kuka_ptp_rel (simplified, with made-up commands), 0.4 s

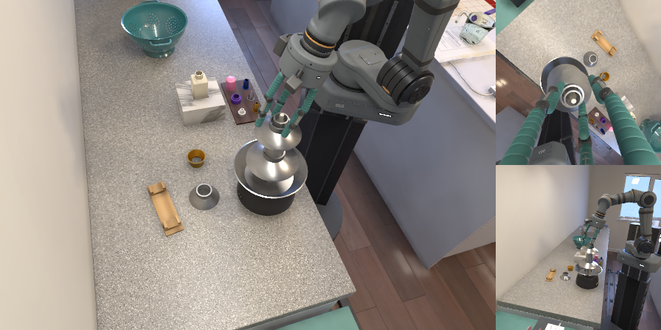R joints -39 92 2 103 -22 70 79, 391 -195 308, 13 -24 -96, 49 -82 28, 58. Torso joints 865. Base. Camera 978 -176 912, -60 -7 -80, -21 97 8

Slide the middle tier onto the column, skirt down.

PTP_REL {A1 -0.08, A2 0.08, A3 0.32, A4 0.53, A5 0.29, A6 -1.01, A7 0.38}
GRIP(56.2)
